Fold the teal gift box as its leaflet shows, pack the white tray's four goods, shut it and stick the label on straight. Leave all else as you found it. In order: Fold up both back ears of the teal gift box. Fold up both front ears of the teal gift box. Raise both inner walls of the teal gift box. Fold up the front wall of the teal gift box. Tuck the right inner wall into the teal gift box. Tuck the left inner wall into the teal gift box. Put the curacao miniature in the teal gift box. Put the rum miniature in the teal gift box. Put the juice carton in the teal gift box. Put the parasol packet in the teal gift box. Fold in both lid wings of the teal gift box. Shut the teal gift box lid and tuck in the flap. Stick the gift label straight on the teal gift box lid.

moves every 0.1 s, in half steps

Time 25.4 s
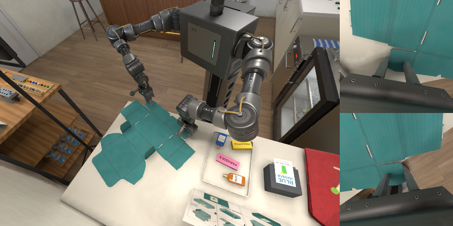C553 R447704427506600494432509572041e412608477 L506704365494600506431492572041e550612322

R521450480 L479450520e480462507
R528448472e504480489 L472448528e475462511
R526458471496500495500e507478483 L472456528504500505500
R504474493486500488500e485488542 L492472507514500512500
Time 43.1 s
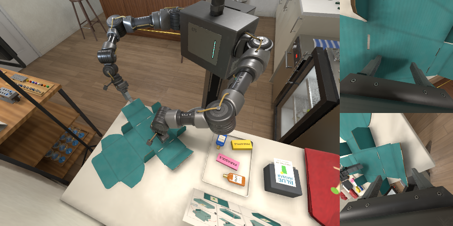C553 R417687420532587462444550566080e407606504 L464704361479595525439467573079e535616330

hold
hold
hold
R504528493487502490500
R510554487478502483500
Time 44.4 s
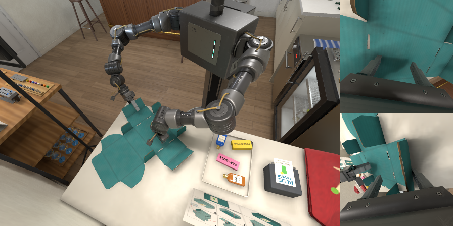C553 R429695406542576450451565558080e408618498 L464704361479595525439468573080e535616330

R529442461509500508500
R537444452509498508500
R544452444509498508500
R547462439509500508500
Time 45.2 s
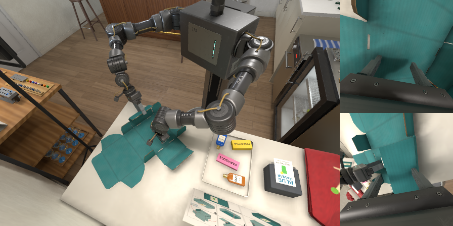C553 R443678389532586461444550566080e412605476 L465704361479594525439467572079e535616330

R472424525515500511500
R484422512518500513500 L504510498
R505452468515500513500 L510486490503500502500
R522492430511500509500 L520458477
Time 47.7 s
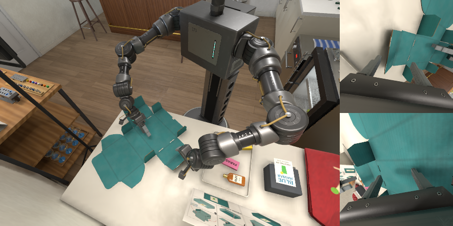C553 R448700364539579453449561560079e424623455 L499687322468587538444450566080e578606314

hold
hold
L495530501513500510500
L492556507524500518500
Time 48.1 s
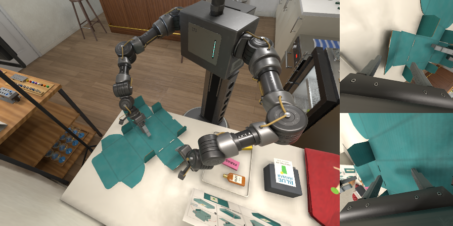C553 R448700364539579453449561560079e424623455 L498688323466585540445448565080e578608314

L482564520524500518500
L466548536517500514500
L453530549510500510500
L455514550
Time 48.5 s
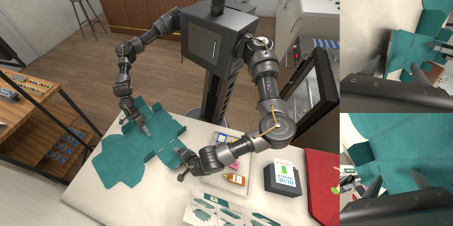C553 R448700364539579453448561561079e424623455 L493698329458575551452434557080e576619315

L463496541
L470482531498500499500
L474464524496500495500
L474450524492500493500
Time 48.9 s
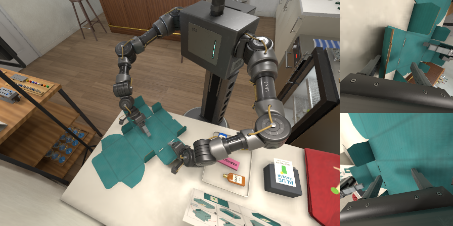C553 R448700364539580453448561561079e424623455 L487695336458576550451435558080e573618316

L468444532491500492500
L460446542491502492500e461454503
L452452551491502492500e451458509
L449464556491500492500
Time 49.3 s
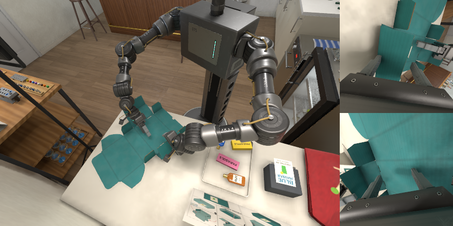C553 R448700364539579453448561560079e424623455 L481684343463582544447443563080e566610316

L447478560491500492500
L456486549492500493500
L485470514493500492500
L514448480492500491500
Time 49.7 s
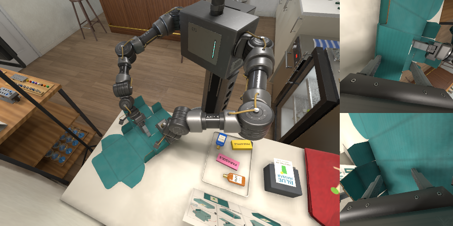C553 R448700364539579453449561560078e425623455 L474678352468587538444450566080e556605319

L527424469484500488500
L531422483476500486500
L536450509469498489500
L546492533465494496500
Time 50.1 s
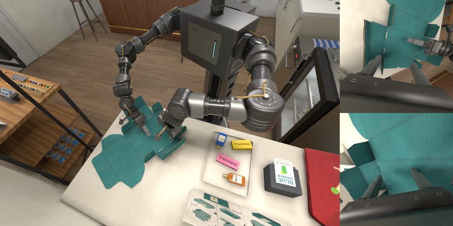C553 R448700364539579453449561560079e425623455 L480665350474594524440465572080e557592319

L555518545462492499500
L560526548462494501500e477480512
L560536553465496501500e455470522
L564548557468496500500e430456538
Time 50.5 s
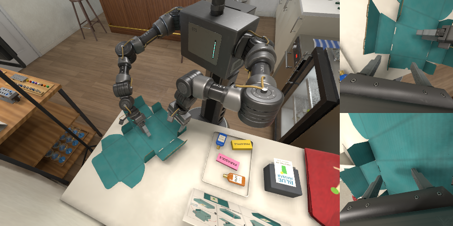C553 R448700364539579453448561560079e424623455 L492669360473596497437484576080e553588322

L562558556473498498500e407462553
L561566551478498499500e388474570
L545578535483498497500e394516564
L522584517488498497500e421556542
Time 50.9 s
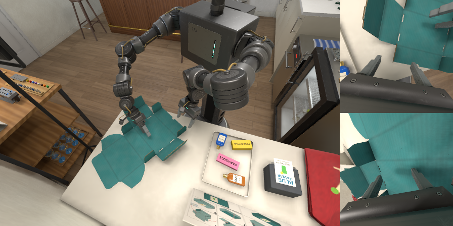C553 R448700364539579453449561560079e425623455 L504682370473594481436497577080e533583333

L501590498e460584514
L486586485498500499500e496584491
L480574479
L481560485e517568482
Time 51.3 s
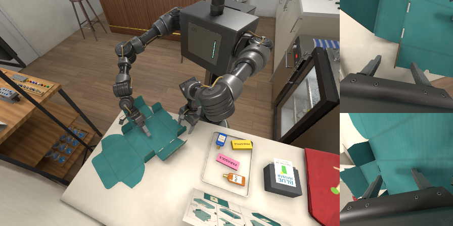C553 R448700364539579453449561560079e424623455 L503699369474594478436500577080e529600334

L487534490
hold
hold
hold
hold
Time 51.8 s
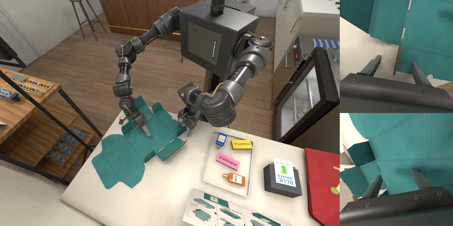C553 R448700364539579453449561560079e424623455 L502703368474594478436500577080e531605332

L499502497500500500460
L499502497500500500460
L498502499500500500460
L497502498500500500460
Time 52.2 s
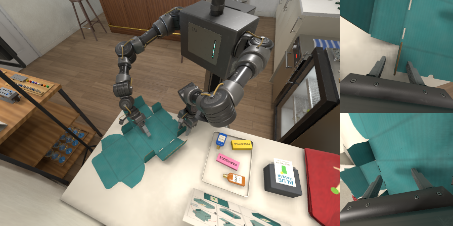C553 R448700364539579453449561560079e424623455 L502703368474594478436500577049e531605332

L497502498500500500460
L498502499500500500466
L498502499
hold
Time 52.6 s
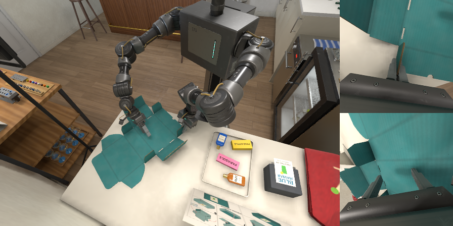C553 R448700364539579453449561560079e424623455 L501703368474594478436500577002e531605332

hold
hold
L499502497501500498500
hold
hold
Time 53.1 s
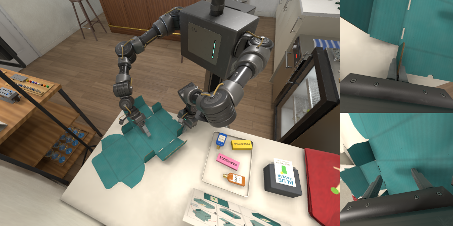C553 R448700364539579453449561560079e424623455 L501703368474594478436500577002e531605332

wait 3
L499502497502500497500
L498498496509500489500
L495492493517500478500
L493490492523500472500
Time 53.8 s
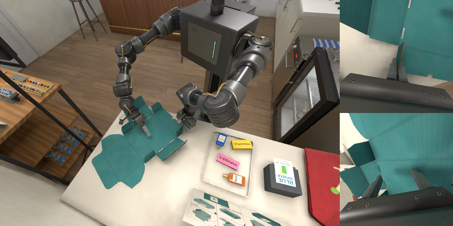C553 R448700364539579453449561560079e425623455 L501702367481597484436500577002e534603330

L493490492523498472500
L493490492523498472500
L492492491523500472500
L492492491524500470500
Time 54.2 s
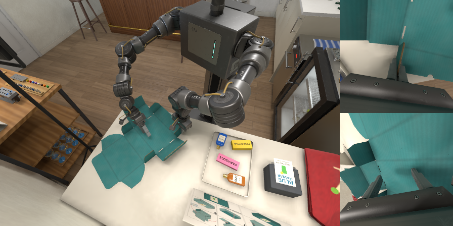C553 R448700364539579453449561560079e424623455 L500700366500600500436500577002e536600328

L490492490524500470500
L490494490524500470500
L490496490523500472500
L490496490523500472500
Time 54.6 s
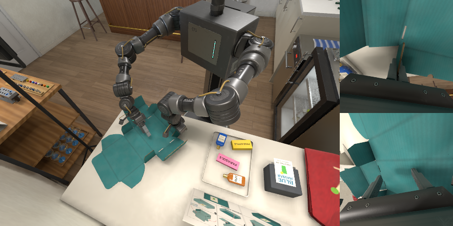C553 R448700364539579453449561560079e424623455 L498697365520597517436500577002e533600331

L489498487521500471500
L491498488522500469500
L491500488522500469500e431508560
L493502489522500469500e421506577
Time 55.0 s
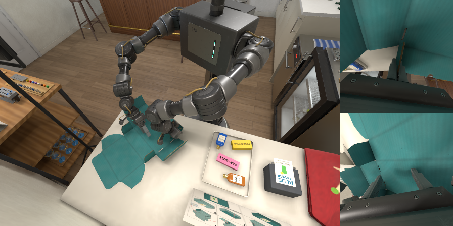C553 R448700364539579453449561560079e424623455 L496696363538587532436499577002e522602339

L490502490520500473500e421514589
L493502492513500482500
hold
hold
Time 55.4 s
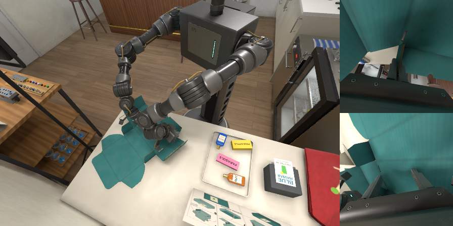C553 R448700364539579453449561560079e424623455 L494695362548578540436500576002e512604351

hold
L503506499497502501538
L506506501492502507500
L508508502488500514500
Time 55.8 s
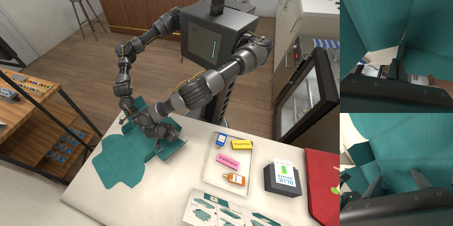C553 R448700364539579453449561560079e425623455 L495695362546580538436500577006e514603348

L509504505485498519500
L501484505478494522500
L496464507475488523500
L492452509474484522500
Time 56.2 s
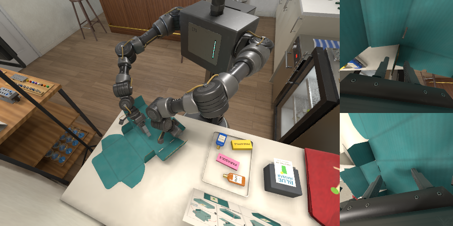C553 R448700364539579453449561560079e424623455 L496693363532591527433502574040e526597336

L495452509475482520500
L495454509475480520500
L494458510476478521500
L492470518479472516500
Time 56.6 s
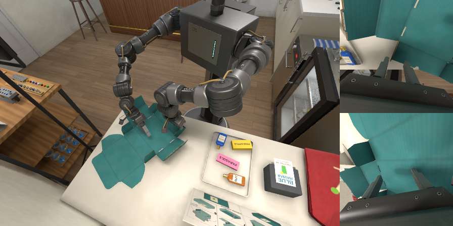C553 R448700364539579453449561560079e424623455 L495683366515598513423503563040e534589332

L492482526485468510500
L490492529490464506500
L489498531493464505500
L491502532494462503500
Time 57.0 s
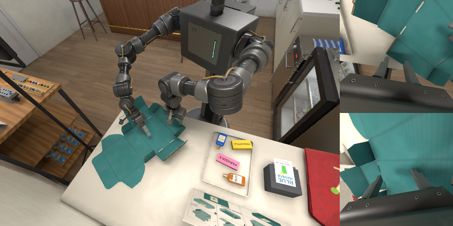C553 R448700364539579453449561560079e424623455 L494680371507600507411503545040e533588332

L493502533494462503500
L491502532494462503500
L490502533495462504500e475490523
L490504533495462504500e472478528
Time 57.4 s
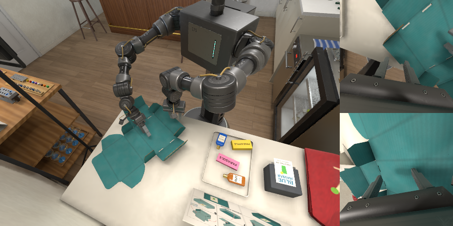C553 R448700364539579453449561560079e424623455 L492680378503600504402502521040e529588336

L489504531494462506500e472482528
L489504528494464506500
L484506528495464509500
L482510527495464513500
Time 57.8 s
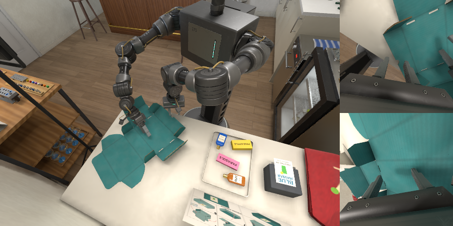C553 R448700364539579453449561560079e425623455 L490681385497600499400497491040e523586341

L482512524494464515500
L483512522494464515500
L481512521494464515500
L480512523495466516500
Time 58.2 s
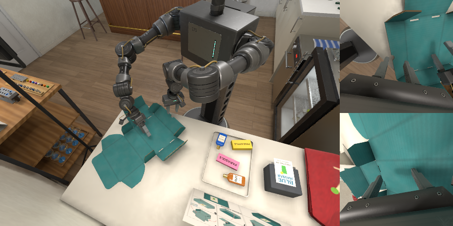C553 R448700364539579453449561560079e425623455 L487683390487599492407486467040e518588346

L480512523495466516500e464490546
L483512522494466515500e460478558
L483514522494466515500e459488559
L484530523495470513500e459516555
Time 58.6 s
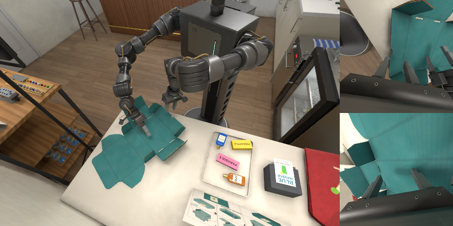C553 R448700364539579453449561560079e424623455 L483685395479597484419474447040e510586356

L487544523497478510500
L491536516499488506500
hold
hold
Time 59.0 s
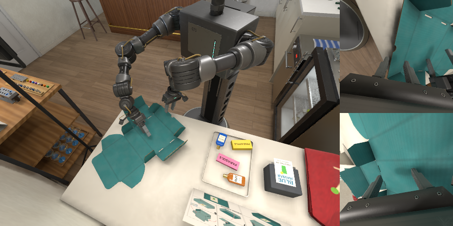C553 R448700364539579453449561560079e425623455 L482691399476595480427469439040e505591363

L499502497
hold
hold
L499530497490498510500
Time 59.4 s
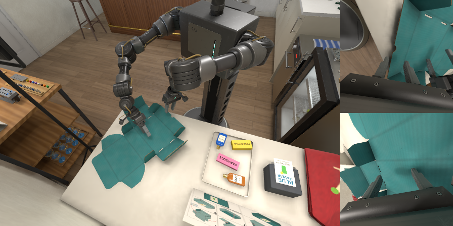C553 R448700364539579453449561560079e425623455 L482692398476595480427468439040e505592363

L497556494481498521500
L483556486482500520500
L465532473490502513500
L460500465494500506500
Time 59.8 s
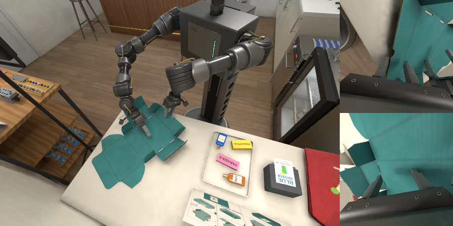C553 R448700364539579453449561560079e425623455 L478701395465589470432454443041e501600369

L463472465499500502500
L460464465505500496500
L460474465511500488500
L467488469516500479500e531482451
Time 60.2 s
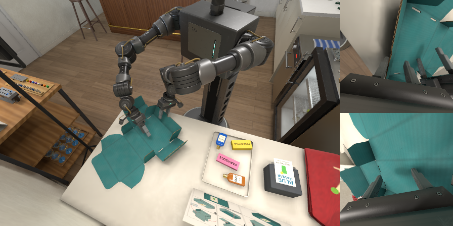C553 R448700364539579453448561560079e424623455 L471695389470592474430460441041e505596362

L473500475524500475500e532488452
L478506483531502479500e534506448
L479510484537502484500e542516439
L481512485538502490500
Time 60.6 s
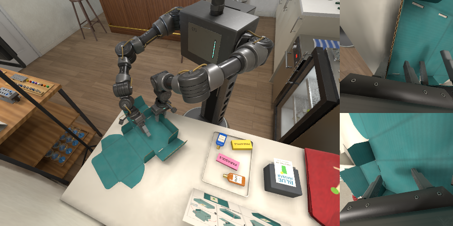C553 R448700364539579453449561560079e424623455 L467696386483598495425484436040e512596351

L484518484539504492500
L488536489538504499500
L492554491533502503500
L494554494520502505500
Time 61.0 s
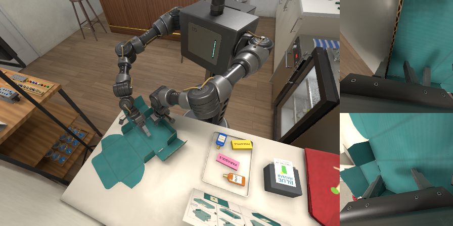C553 R448700364539579453448561560079e424623455 L466703385484597518424500436040e520605341

L495538497
L497528498502500501500
R498510503 L497524498
R492480507 L498518499
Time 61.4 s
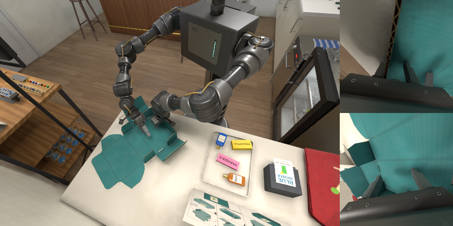C553 R448700364539579453448561560079e424623455 L466707384483597519423499436040e521610340

R481448512503500499500
R466432515507502508500
R460440518512504519500
R455460518517504526500
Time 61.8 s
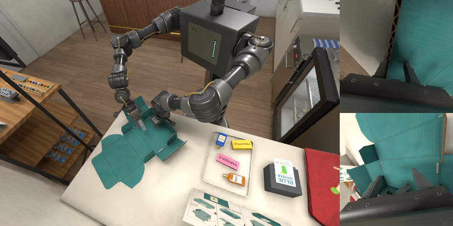C553 R442688368531585457445553564080e421613458 L466707384482597519423498436040e522610340

R455476518519504532500
R455484518521504533500
R455486518521504533500
R453486517522504534500
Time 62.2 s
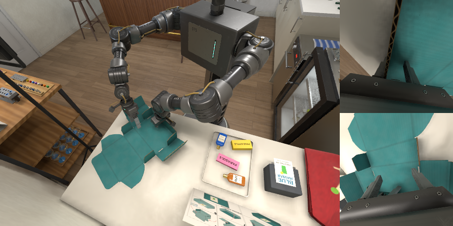C553 R433684372509594468437530572080e423602453 L466707384482597519423498436040e522610340

R453486517521504535500e531450462
R449486517521504535500e534456462
R444492514519504532500e532470465
R430512506515504522500e527496469
